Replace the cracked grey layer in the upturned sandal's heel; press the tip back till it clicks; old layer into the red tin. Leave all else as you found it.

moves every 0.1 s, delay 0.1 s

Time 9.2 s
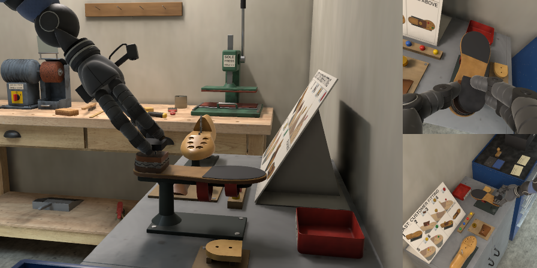C511 R474540437565574484498481402024t500475675i515511673m485532679e375437361

hold
R499497501
R499499501
hold
R498498500
R498495495500500499500
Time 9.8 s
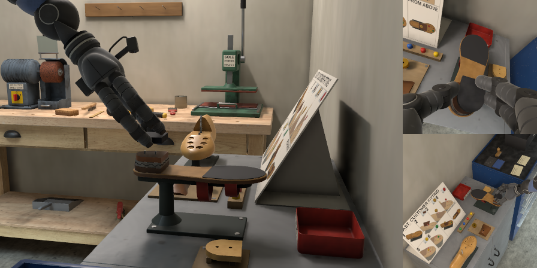C511 R474538437565574485498481402029t500473676i515518675m485531679e374436361

R498493486500499497500
R497494472499498495500e488501473
R496498460498498493500
R495508457499499493500
R496520458499499493500e507530451
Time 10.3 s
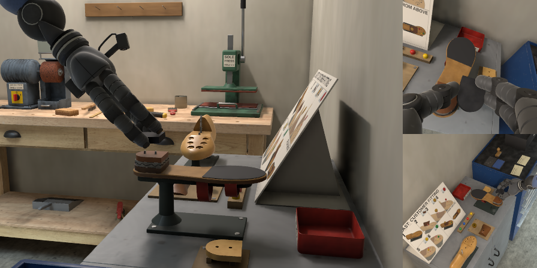C511 R473536425571569485499480402029t500473676i515518675m485531679e368436349

R498531465498498492500e515535457
R498539471498498492500t500511497i500499500m500482495
R497543480498498492500t500514496i500497500m500480494
R496545487498499492500t500513496m500481494
R497545492498499492500t500509497i500501500m500483495e526522503
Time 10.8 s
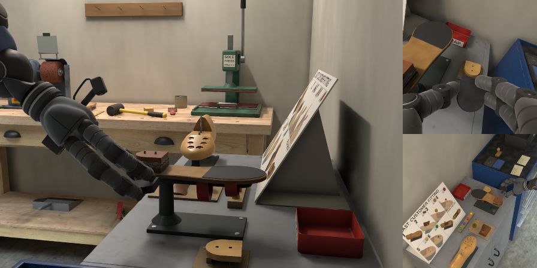C511 R473554407580558486499478403028t500473676i515517675m485531679e374451330

R498541496498499493500e526520508
R498530499499499495500t500510497i500501500m500482495e521517506
R498518500500499497500t500509497i500501500m500483495e513512502
R498510500e508509502
R499507501e506508500
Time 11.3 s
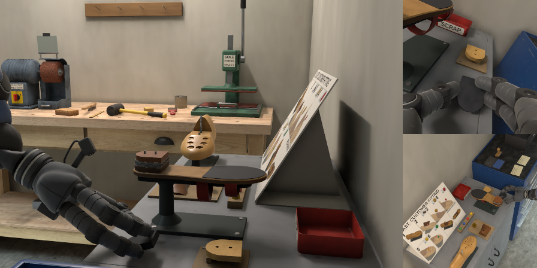C511 R472574404586549487499476403029t500473676i515517675m485531679e386460335

R499503501e504507498
R499500501e502505496
Re500504496
hold
Rt500492500i500511503m500505500
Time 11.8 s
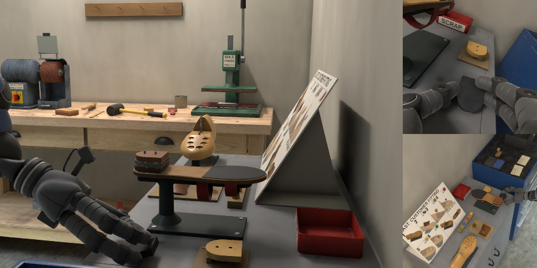C511 R472575404586549487499476403029t500473676i515518675m485531678e387460335

Rt500487500i500516503m500509500
Rt500484499i500516502m500512500
Rt500486499i500515501m500506500
Rt500492500i500511500m500498500
Rt500500502m500495500
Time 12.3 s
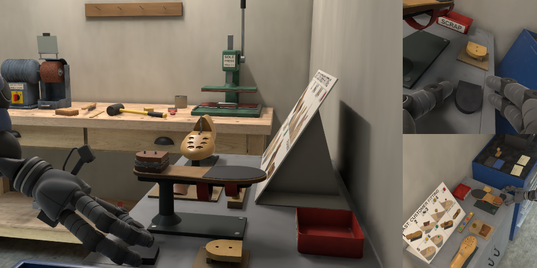C511 R472575404586549487499476403055t500460675i515535678m485540678e386460335

Rt500502502
Rm500497500
hold
hold
hold
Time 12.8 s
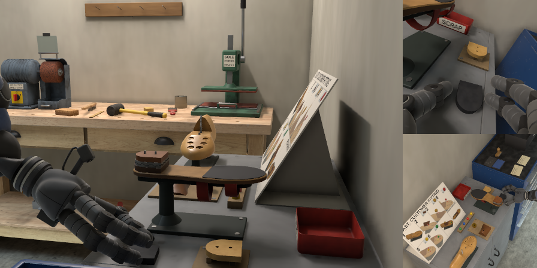C511 R472575404586549487499477403055t500461676i515542678m485535678e386460334

R499494500t500493500i500501500m500509500
R500485500t500492500
R499472499499501502500t500494500
R499460498500502504500t500499500i500501500
R499453499501502506500e470484481
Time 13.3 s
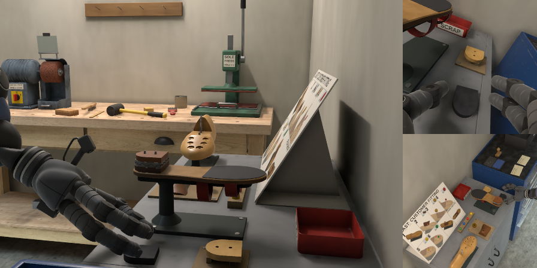C511 R472569404586550486499476403066t500454676i515543678m485542678e382458332

R499450503502502506500e470483486
R499450510502502506500e476482497
R498453519501502507500e483480508
R498460531501502506500e493479522
R497470540501502506500e501481532
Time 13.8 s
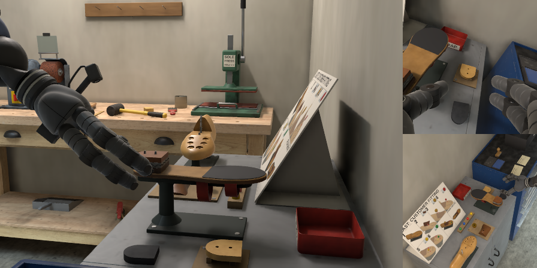C511 R472543407579560485498479402066t500455676i515543678m485543678e368447330

R497483546501502506500e509485539
R497494549502502506500e515489542
R498506547502502506500e519495541
R500513541501501505500e521501537
R503516526501501504500e518506523
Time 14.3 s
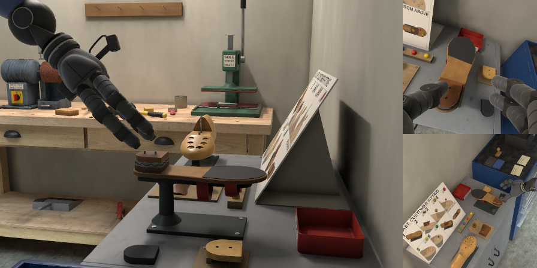C511 R471537431571569484496481402066t500455676i515543678m485543678e373438352

R505514511
R505512502
R505509500
R503504501
R500501501
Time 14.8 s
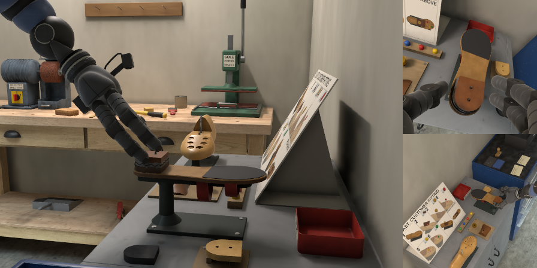C511 R474545437568572484496482402066t500455676i515543678m485543678e379441359

hold
hold
Rt500511500m500489500
Rt500515500m500486500
Rm500487500
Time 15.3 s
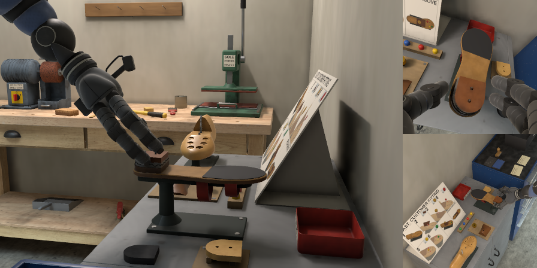C511 R474546437568572484496482402062t500457677i515543678m485541678e380441359

hold
Rt500506500m500494499
Rt500508499m500490498
Rt500510499m500487497
Rt500512498m500483496
Rt500513497m500481495
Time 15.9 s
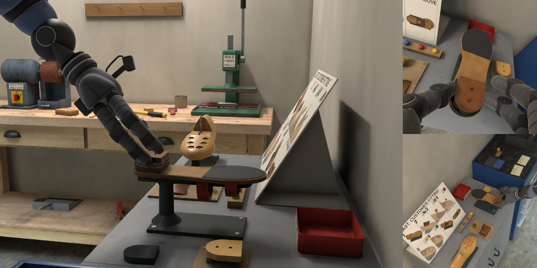C511 R474546437568572484496482402047t500469678i515543678m485532679e380441359

Rt500513495
hold
hold
R499494501
R499489501
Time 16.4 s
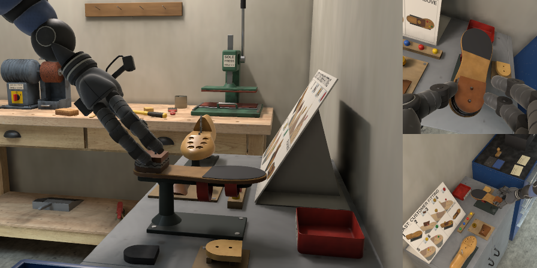C511 R474545437568572484496482402046t500469677i515543678m485532679e380441359

R499484500
R498482497
R494482484500499500500
R490486470500498500500e482501463
R488496460500497500500e482506455
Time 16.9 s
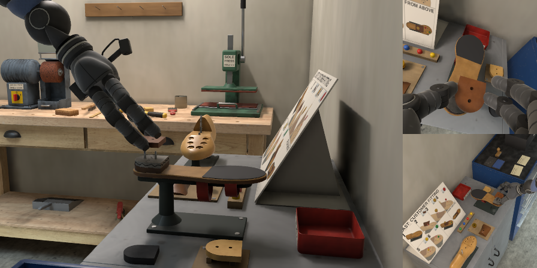C511 R472537432568572485497482402046t500469677i515543678m485532679e375440354

R488506458e485512453
R489518461500498500500e491518456
R490527466500498500500e496521460
R492534473499498500500e503523467
R493540479499498501500e507524474
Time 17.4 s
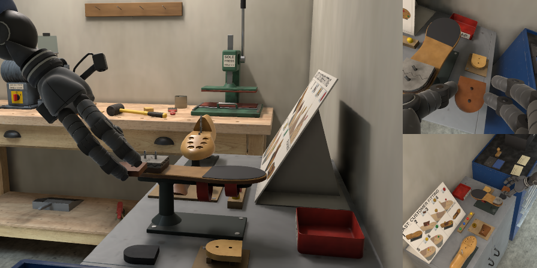C511 R467546411569572488502482402046t500470677i515543678m485532679e368446331

R495541487500498500500e511523481
R496540493500498500500e514522487
R498529497e513519490
R498518499500499500500e512520489
R498507501e508515490
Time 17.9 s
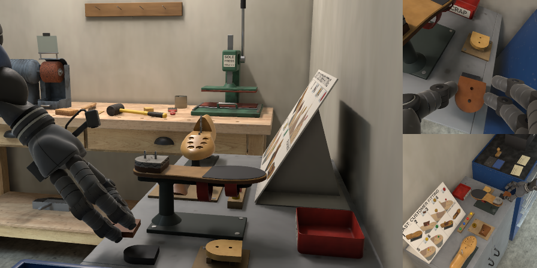C511 R466567405569572490505482402046t500470676i515543678m485532679e374457323

hold
R499498501
hold
R500499501
R506502500499500500500
R512504499
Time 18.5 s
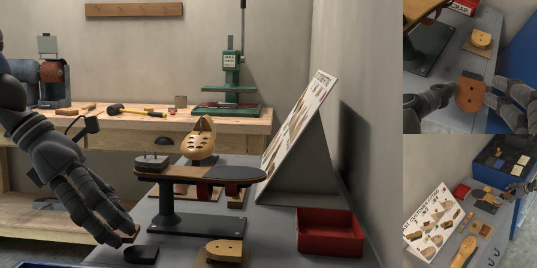C511 R466568405569572491506482402046t500470676i515543678m485532679e376460321

R516507499499499500500
R516508499498499500500
R510508500
R503507501
R500503501500500500500
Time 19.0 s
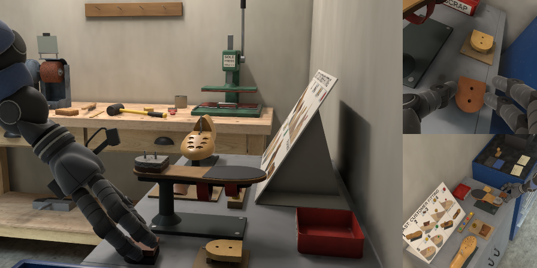C511 R473573404569572489506480402046t500470676i515543678m485532679e381464323

hold
hold
Rt500490500m500508500
Rt500483499m500513500
Rt500483499m500514500
Rt500492500m500508500
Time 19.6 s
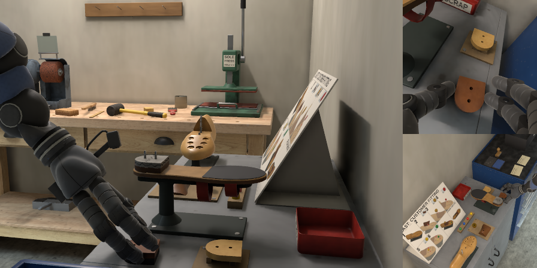C511 R473574404568572490506480402056t500461676i515543678m485538679e381464323

Rt500504500m500499499
Rt500512501m500496499
Rt500512501m500496500
Rt500505500
Rt500499500m500499500
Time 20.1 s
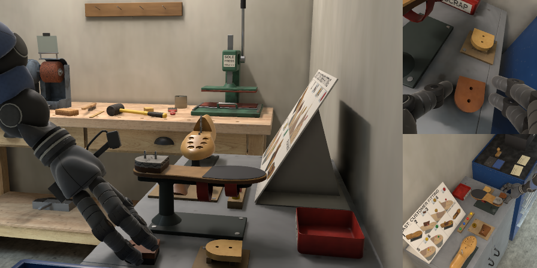C511 R473574404568572490506480402057t500463677i515543678m485542678e381464323

hold
hold
hold
R499491501t500493500m500503500e496497498
R499483501t500492500e492493498
R498471502500501500500t500494500
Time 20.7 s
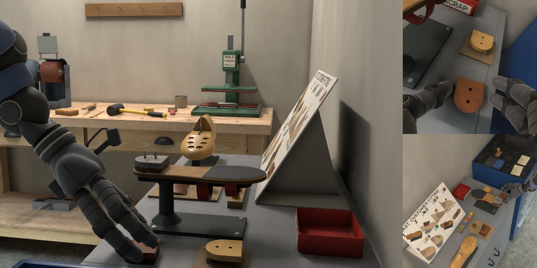C511 R474570404569572490506480402063t500457677i515543678m485542678e379462323

R498462503500502500500
R498453507501502500500
R497450511501502500500e484479507
R496451516500503500500e486476515
R494454523500503499500e490477520
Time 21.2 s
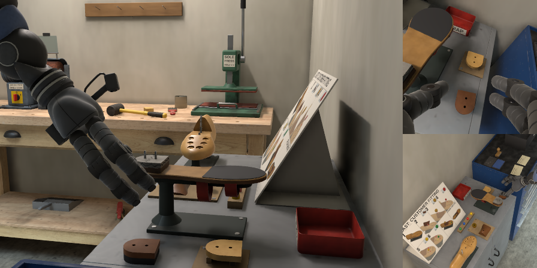C511 R473549407568572489503481402065t500455677i515543678m485543678e372454324

R492461531500503499500e495478527
R491469538501503500500e500478534
R492484545e508483540
R494498548500502500500e515489544
R499515541500503500500e522498541
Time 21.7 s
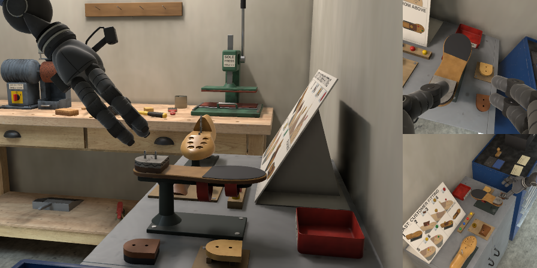C511 R468535430568572486498482402065t500455677i515543678m485543678e372440348

R506524531501502499500e524505533
R509524517501501499500
R508519505
R507513500
R506509499
